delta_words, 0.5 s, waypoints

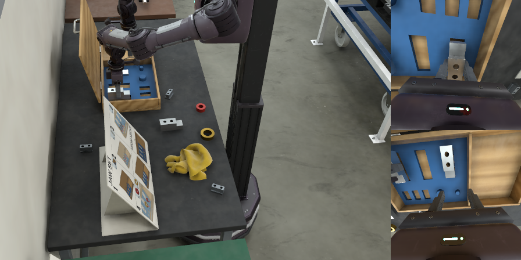R -246 1207 1761, 0 100 -1, -17 1 99, 56. L -281 1292 1557, 0 99 -11, 17 -11 -98, 34. Base. Camera 1348, 3 70 72, 100 -5 0

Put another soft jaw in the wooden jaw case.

R right 0 tipaway 0 L right 3 down 8 near 1 tipnear 1 tipleft 1 close 34 B500500500
